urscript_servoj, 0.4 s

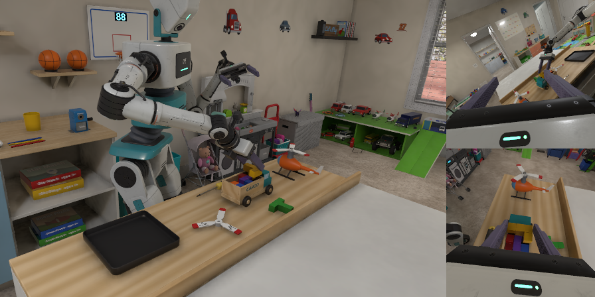R joints 50 77 -69 109 -71 34 -46, 480 -240 126, 40 63 -67, 84 -54 0, 70. L joints 6 21 32 137 -80 86 -47, 378 172 373, 48 -87 -11, -84 -42 -33, 128. Torso joints 367. Base. Camera 547 -1340 574, -15 93 -34, 98 18 6
servoj([0.8676, 1.3463, -1.2112, 1.9032, -1.2306, 0.6007, -0.8106]) # right
rq_move(116) # right
servoj([0.0993, 0.3713, 0.5644, 2.3981, -1.4035, 1.4946, -0.8180]) # left
rq_move(0) # left
set_torso([0.367])
set_base([0.000, 0.000, 0.0000])

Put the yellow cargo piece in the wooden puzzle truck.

servoj([0.8388, 1.3268, -1.2209, 1.8806, -1.2294, 0.5717, -0.8415]) # right
rq_move(136) # right
set_base([0.000, 0.000, 0.0003])
